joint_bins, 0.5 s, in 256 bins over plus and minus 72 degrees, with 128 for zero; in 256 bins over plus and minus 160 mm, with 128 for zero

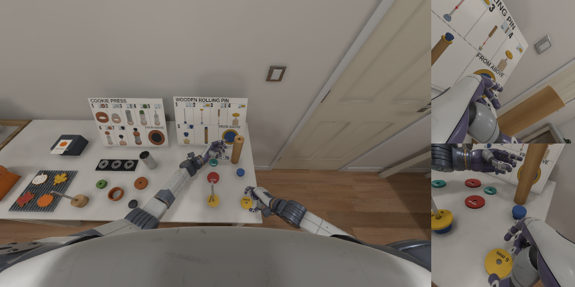R joints -20 50 -35 115 17 -24 51, 301 -157 46, -8 45 -89, 99 17 0, 43, tips 15 7 118, 15 86 119, 6 44 74, -10 40 66, -21 39 60. L joints 14 5 -28 58 -48 37 143, 546 -57 125, 0 -100 0, -100 0 0, 74, tips 16 5 124, 19 -101 125, 4 -65 116, -12 -51 107, -21 -40 87. Torso joints 909. Base. Head 0 54. Camera 123 0 770, 58 0 -81, 0 -100 0

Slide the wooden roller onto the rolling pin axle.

128 128 128 128 128 128 128 114 128 128 128 128 128 128 128 128 128 128 128 128 128 128 128 128 128 128 128 128 128 128 255 127 129 128 128 127 128 128 118 129 129 108 129 126 96 127 128 128 128 128 128 128
